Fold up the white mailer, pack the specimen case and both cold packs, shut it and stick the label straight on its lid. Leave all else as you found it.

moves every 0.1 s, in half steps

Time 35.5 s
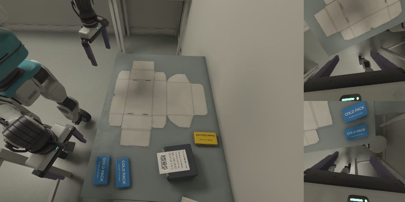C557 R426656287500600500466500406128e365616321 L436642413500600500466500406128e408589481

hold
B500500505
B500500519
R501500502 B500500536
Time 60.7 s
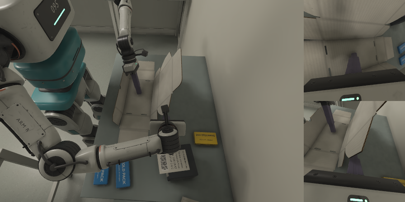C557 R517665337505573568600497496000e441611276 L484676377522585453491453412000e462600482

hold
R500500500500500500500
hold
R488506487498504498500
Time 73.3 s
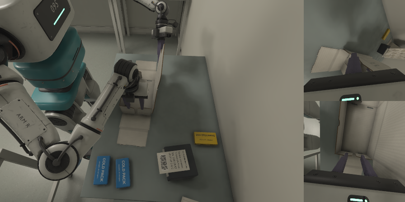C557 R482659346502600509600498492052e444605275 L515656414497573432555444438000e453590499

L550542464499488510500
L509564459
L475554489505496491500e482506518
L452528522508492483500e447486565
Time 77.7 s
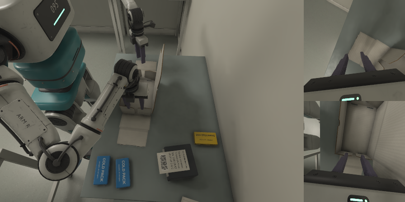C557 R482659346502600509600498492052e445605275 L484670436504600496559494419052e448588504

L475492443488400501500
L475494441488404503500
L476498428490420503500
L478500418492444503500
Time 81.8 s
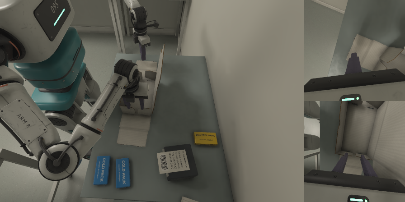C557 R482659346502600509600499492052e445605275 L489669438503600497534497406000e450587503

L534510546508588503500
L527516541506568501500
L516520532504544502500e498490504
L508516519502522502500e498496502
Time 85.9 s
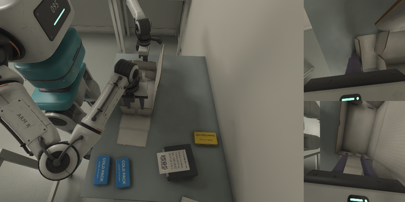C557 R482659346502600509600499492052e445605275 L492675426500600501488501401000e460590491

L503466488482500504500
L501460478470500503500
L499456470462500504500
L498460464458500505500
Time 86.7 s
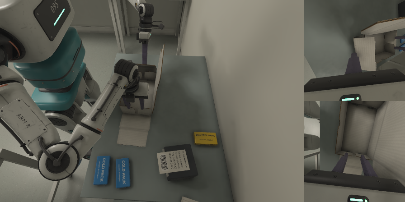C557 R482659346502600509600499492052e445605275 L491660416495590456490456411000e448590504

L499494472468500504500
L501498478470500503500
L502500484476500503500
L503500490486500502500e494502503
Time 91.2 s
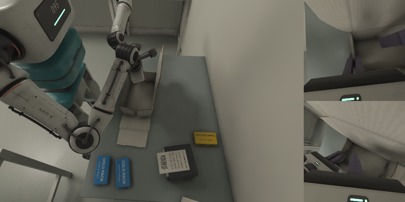C557 R492652383517591538514536408000e449619295 L490672402543590495488500401008e466596479

R535506589518554518500
R530514585510534513500
R520530566
R511530539
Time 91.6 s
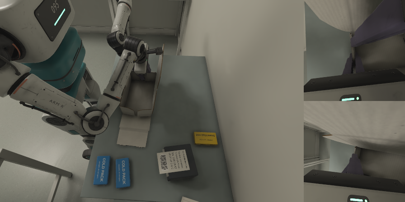C557 R497656400518590540492542409000e452623311 L490672402543590495488500401008e466596479

R504516514
R502504502
hold
hold
R502512498
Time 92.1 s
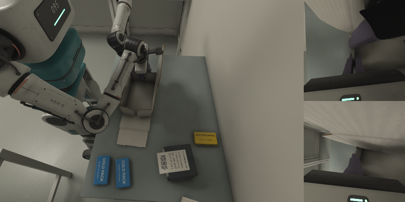C557 R498657401519590540492542410000e452624312 L490672402543590495488500401008e466596479

R502522496
R501532494
R499540492 L498514504500500502510
R497548488 L498514504500500502504
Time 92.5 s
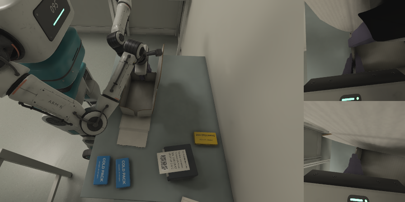C557 R498657401520588543493545411000e450624311 L490672402543590495488500401008e466596479

R496554486
R496556486
hold
hold
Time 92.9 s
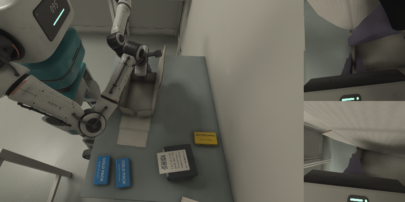C557 R498657401521587544494546412000e449625310 L489673402543590495488500401012e465597479

L504504504500500502500
hold
L504502504
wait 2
R497538492
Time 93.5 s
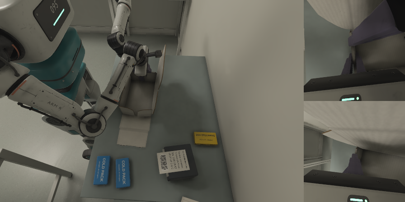C557 R498657401520587544494547412000e449625310 L489673402542591495488500401012e465597479

R497526494
R497530494
R497542490
R497554488
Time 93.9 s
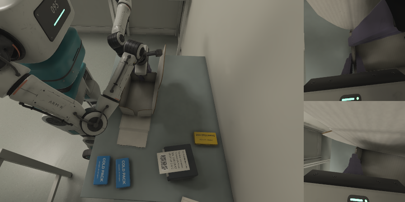C557 R498657401520588543493545411000e450625311 L489673402542591495488500401012e465597479

R496562486
R496566484
hold
hold
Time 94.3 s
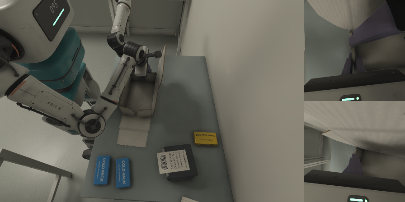C557 R498657400521587545494547412000e449625310 L489673402542591495488500401012e465597479

hold
hold
R497540494
R498518500 L504504504500500502497
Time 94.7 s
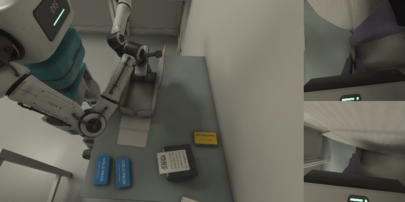C557 R498657400520588543493545411000e449625310 L489673402542591494488499401012e465597479

R498514502
L502500504502500500500
R498514498
L502500500500500500497
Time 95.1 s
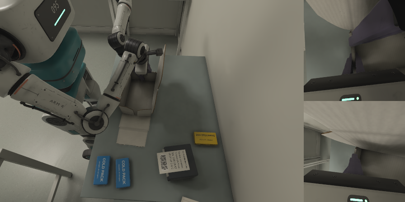C557 R498657401519589541492543410000e451624312 L489673402542591495488500401009e465597479

hold
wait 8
R497526494
R497538492
R497552488
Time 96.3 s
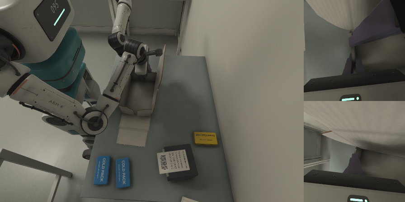C557 R498657401520588542493544411000e450625312 L489673402542591495488500401009e465596479

R496562484
R496564484
hold
hold
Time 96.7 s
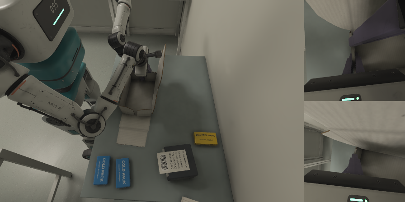C557 R498657401521587545494547412000e449626310 L489673402542591495488500401009e465596479

R496564484487502506500
hold
hold
hold
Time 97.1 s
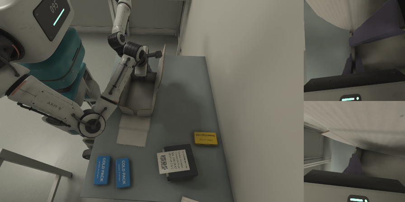C557 R498657401521587545493547412000e449626310 L489673402542591495488500401009e465596479

hold
hold
hold
hold
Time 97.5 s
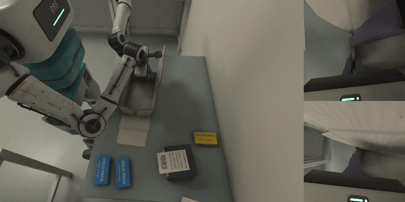C557 R498657401520587545493547412000e449626310 L489673402542591495488500401009e465596479

hold
hold
hold
hold
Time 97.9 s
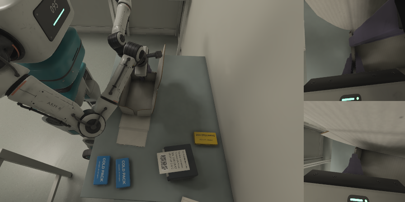C557 R498657401520587545493547412000e449626310 L489673402542591495488500401009e465596479

hold
hold
L500500500500500500505
L500500500500500500504
hold
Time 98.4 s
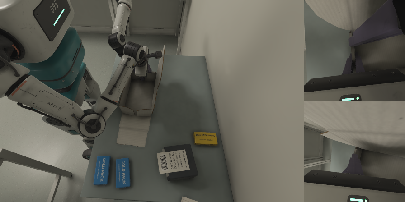C557 R498657401520587545493547412000e449626310 L489673402542591495488501401009e465596479

hold
hold
L504504502
hold
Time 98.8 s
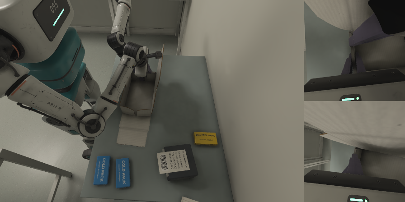C557 R498658400520587545493547412000e449626310 L489673402542591495488500401013e465596479

L504504502
hold
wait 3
L504504504
L504506504
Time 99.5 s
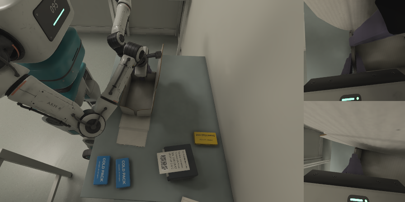C557 R498658400520587545493547412000e449626310 L489673402542591495488501401013e465596479

hold
hold
R497552488 L504504502
R497518492e513490507
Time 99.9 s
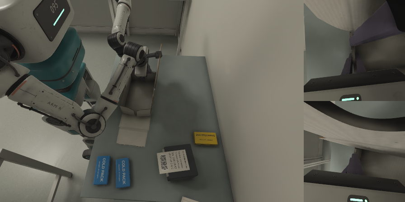C557 R498658400520588544493546411000e449626310 L489674402542591495488500401013e465597479

R500484496
R500476502
hold
R500496500
